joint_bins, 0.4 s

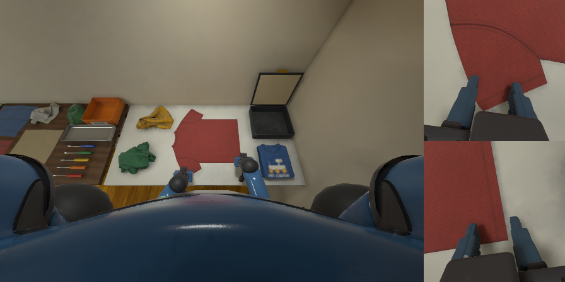R joints -14 -24 116 -8 -64 16, 387 -168 37, 49 0 -87, 0 -100 0, 42. L joints -31 -35 121 -17 -62 35, 309 145 36, 49 1 -87, 0 -100 -1, 42. Torso joints 721. Base. Head 0 63. Camera 93 0 847, 46 0 -89, 0 -100 0

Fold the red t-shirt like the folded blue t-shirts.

104 115 118 95 174 171 106 95 118 114 81 160 190 104 128 128 128 128 128 128
